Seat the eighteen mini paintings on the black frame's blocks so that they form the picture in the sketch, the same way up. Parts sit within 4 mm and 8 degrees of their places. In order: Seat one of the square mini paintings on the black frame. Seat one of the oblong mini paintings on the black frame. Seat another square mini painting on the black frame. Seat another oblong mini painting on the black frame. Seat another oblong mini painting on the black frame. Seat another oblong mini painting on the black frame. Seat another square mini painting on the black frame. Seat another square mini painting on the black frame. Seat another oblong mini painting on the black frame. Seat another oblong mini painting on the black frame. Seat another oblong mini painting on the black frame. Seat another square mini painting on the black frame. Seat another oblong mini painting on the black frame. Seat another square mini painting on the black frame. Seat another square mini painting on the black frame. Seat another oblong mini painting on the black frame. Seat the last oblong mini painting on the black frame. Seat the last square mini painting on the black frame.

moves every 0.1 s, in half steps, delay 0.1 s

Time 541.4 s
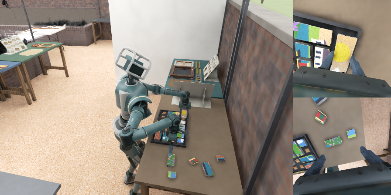C530 R540738498500600500473500404110e469694473 L585780647500600500597500477049e521731687

L496528503
L498530500
L500526498
L500520500
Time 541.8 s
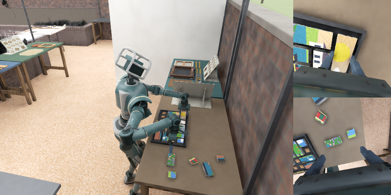C530 R540738498500600500473500404110e469694473 L585786648500600500597500477049e520733686

L500516500
L500510500
hold
hold
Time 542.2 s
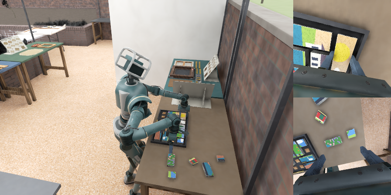C530 R540738498500600500473500404110e469694473 L585788648500600500597500477049e520734686

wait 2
R499520494500498500460 L500500500500500500510
R500542486 L500496500500500500505
R501566478500496500500 L500480500
R502584471500494500500e490504501 L500458500
